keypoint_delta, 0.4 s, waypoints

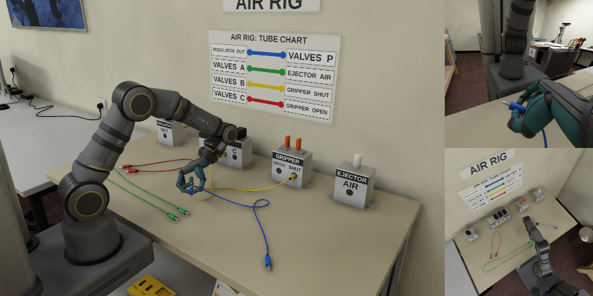R -106 513 856, 1 79 -62, -100 0 -2, 3, tips 14 26 90, 16 46 91, 6 37 52. Base. Camera 602, -1 40 92, 100 3 0

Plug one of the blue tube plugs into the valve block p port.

R499500500496500500505500500t501508496i502491494m500500500 B500582501
